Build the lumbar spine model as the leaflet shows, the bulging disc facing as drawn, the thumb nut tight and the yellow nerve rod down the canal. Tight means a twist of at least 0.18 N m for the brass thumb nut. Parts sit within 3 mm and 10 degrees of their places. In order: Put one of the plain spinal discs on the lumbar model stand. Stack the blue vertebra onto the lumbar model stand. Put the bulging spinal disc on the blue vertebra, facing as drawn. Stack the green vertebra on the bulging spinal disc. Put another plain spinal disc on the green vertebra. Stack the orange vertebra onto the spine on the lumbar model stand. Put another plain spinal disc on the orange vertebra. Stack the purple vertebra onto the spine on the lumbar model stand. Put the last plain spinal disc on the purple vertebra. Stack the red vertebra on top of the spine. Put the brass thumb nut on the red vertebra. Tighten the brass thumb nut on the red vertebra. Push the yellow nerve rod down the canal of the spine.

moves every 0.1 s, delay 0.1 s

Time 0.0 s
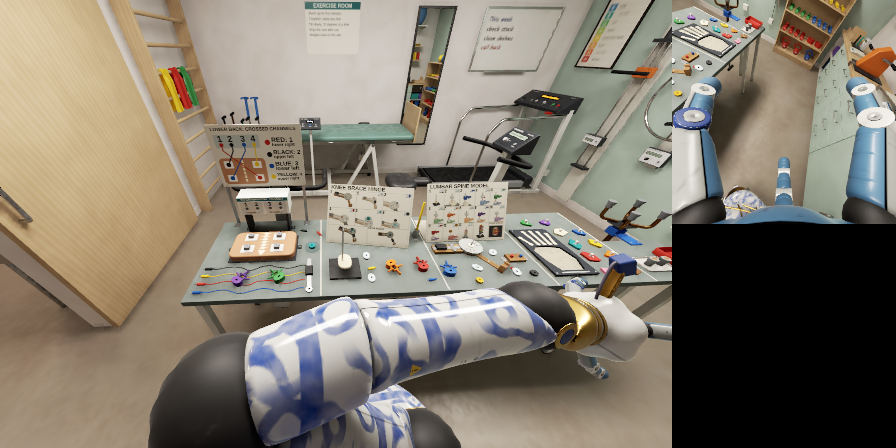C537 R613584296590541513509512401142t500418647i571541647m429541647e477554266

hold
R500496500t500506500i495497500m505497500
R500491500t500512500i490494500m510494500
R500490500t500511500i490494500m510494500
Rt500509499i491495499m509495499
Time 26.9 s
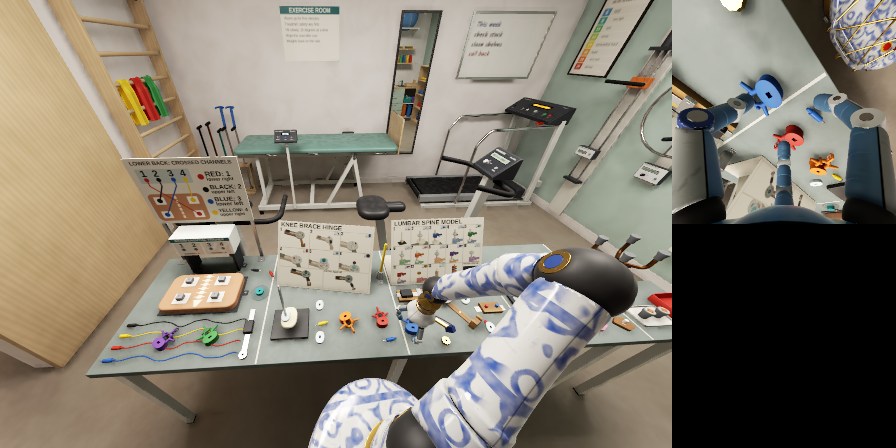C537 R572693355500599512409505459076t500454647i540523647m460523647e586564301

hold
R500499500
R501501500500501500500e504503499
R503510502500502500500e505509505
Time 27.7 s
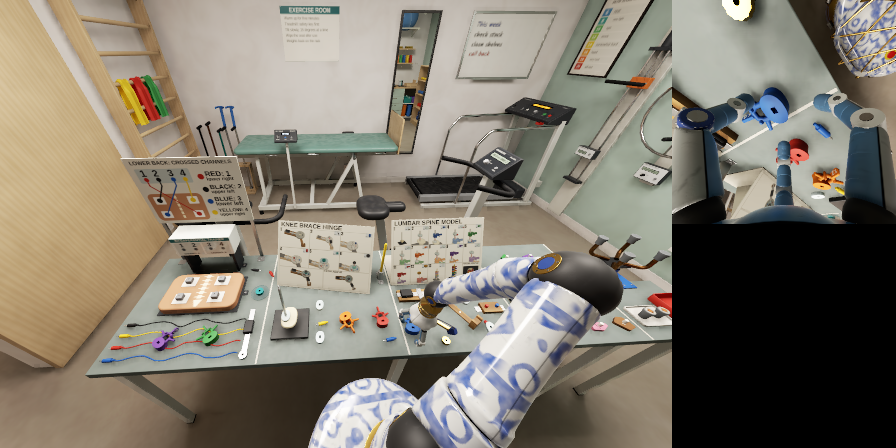C537 R573700356501599512408506461076t500454647i540523647m460523647e587570306

R500514499
R500513500
R500512500
R500508500500500500500
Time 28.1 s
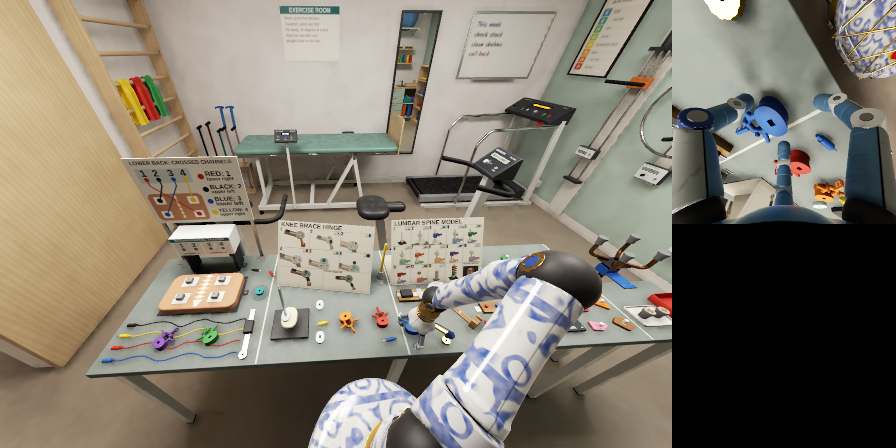C537 R573705356501599512408506461076t500454647i540523647m460523647e587572310

hold
hold
hold
Rt500506500i495497500m505497500
Rt500511500i490494500m510494500
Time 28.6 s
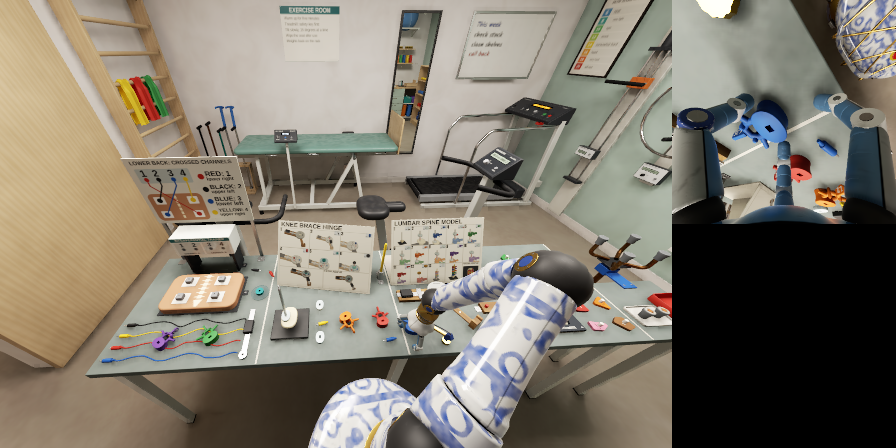C537 R573708356501599512408506461074t500455647i539523647m461522647e587574311

Rt500512500i490494500m510494500
Rt500513500i489494500m511494500
Rt500500499i489494500m499500500
Ri489494500m499499499
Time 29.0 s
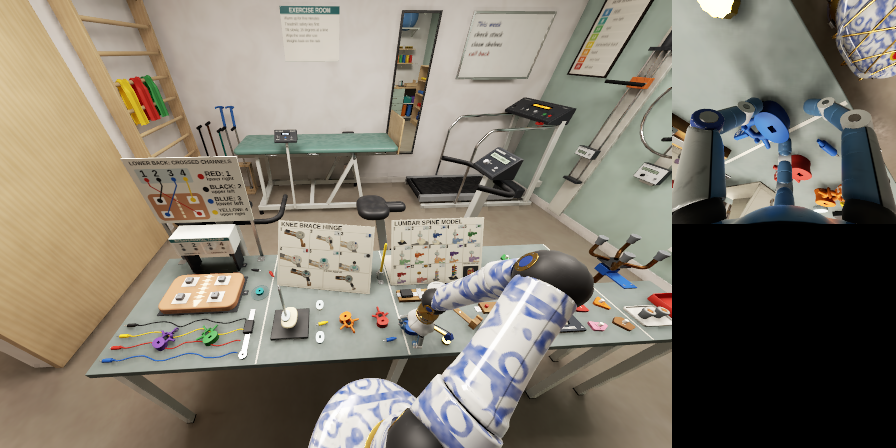C537 R573707356501599512408506461053t500464648i526515647m468521648e587574311

Rt500505498i499499499m505495498
Rt500511498i498498497m510493497
Rt500514497i495497496m514492496
Ri493496497m514490496
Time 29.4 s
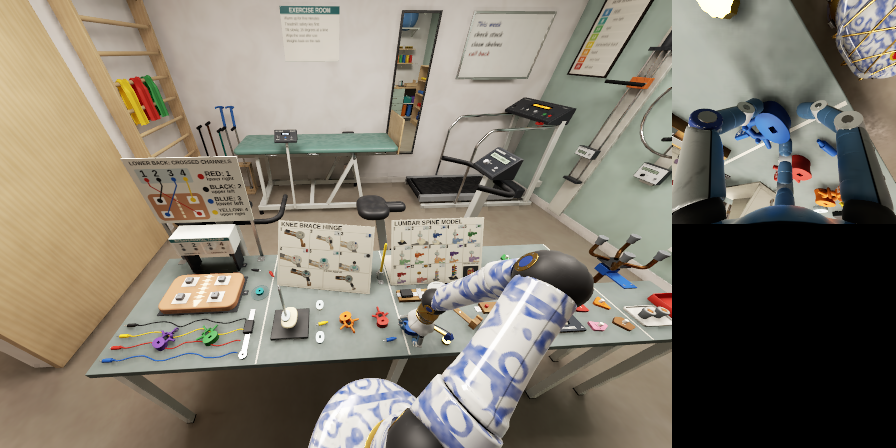C537 R573708356501599512408506461048t500466646i521512645m469521647e587574311

Rm512487496
Ri498499499m510486496
hold
hold
R500489500m509485496
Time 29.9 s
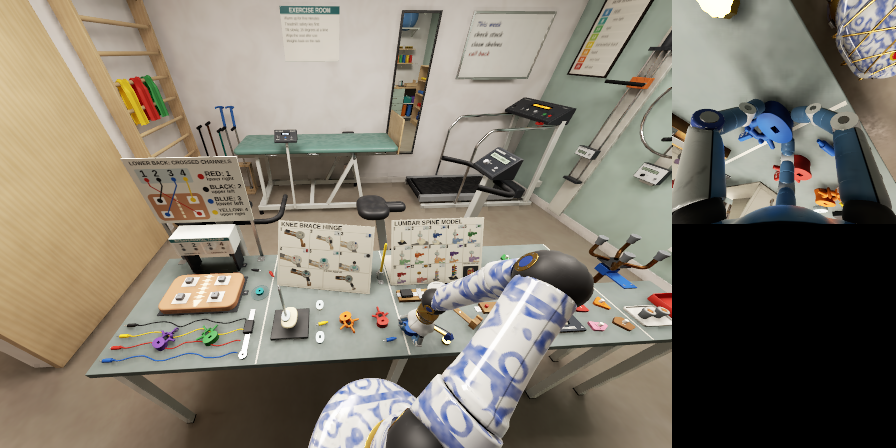C537 R573707356501599512408506461043t500467646i516509643m472523646e587574311

R500477500
R496470500501502500500
R490469501502504501500
R477469502503509502500
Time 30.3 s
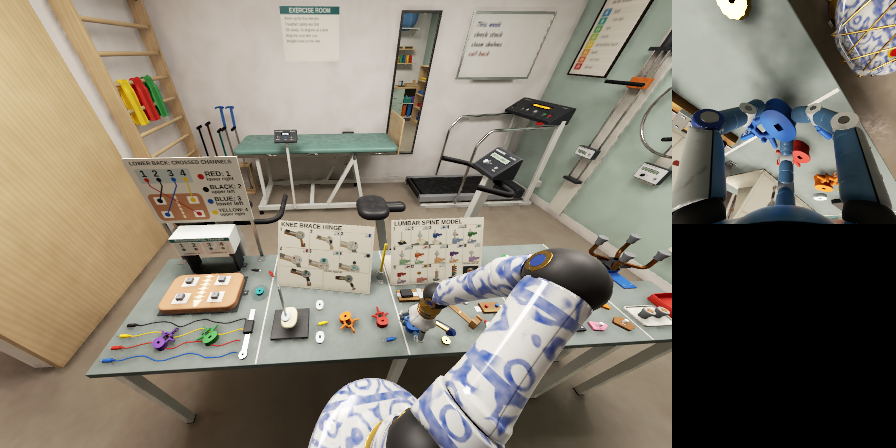C537 R571696356501599514407506464042t500467646i516509643m472521646e584566305

R465468503504513503500e473472494
R456467504506515503500e465470495
R455467504506516503500m508486496e460470494
R454468504506517505500
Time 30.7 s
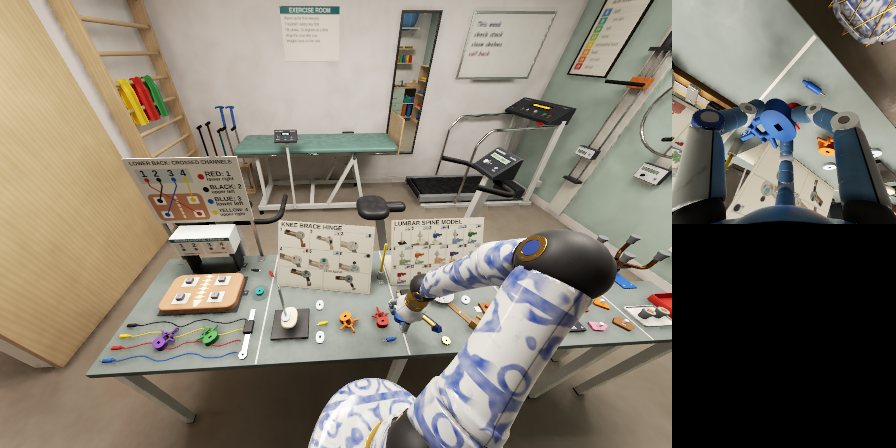C537 R557684358502598521402506481042t500467646i516509643m472521646e574556303

R453469504505517506500
R452470505504516506500
R452471506504516507500
R451473506503516508500
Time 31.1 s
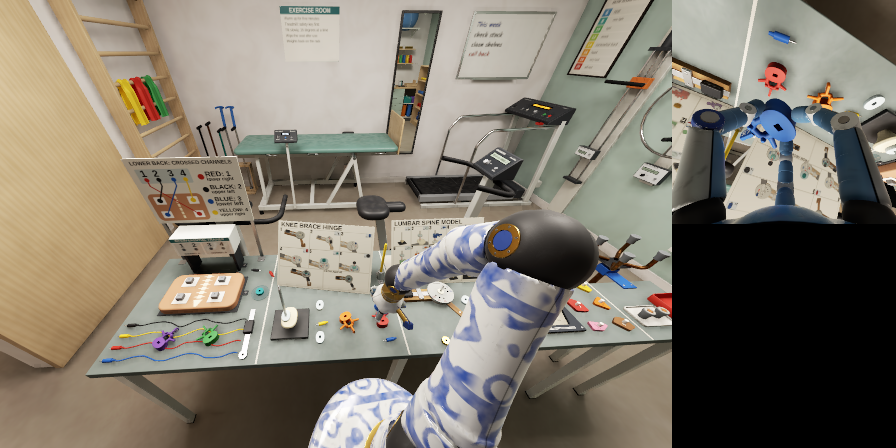C537 R535669361500596529400497509042t500467646i516509643m471520646e554544297

R451473506501516509500
R450474507500516510500
R450475508499515510500
R449476508499515510500e491499501
